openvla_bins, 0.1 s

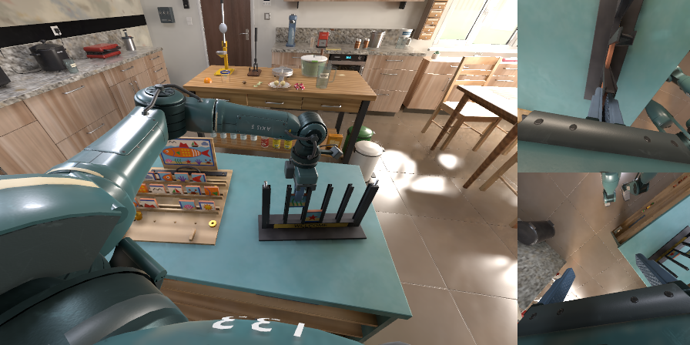R 362 110 119, 0 76 64, -83 -36 43, 110. L 112 65 580, 0 76 65, 3 64 -76, 7. Base. Head 34 40. Camera 579, 0 -76 -64

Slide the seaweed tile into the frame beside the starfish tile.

128 128 128 128 128 128 255 128 135 134 128 128 128 0 128 128 128 128 128
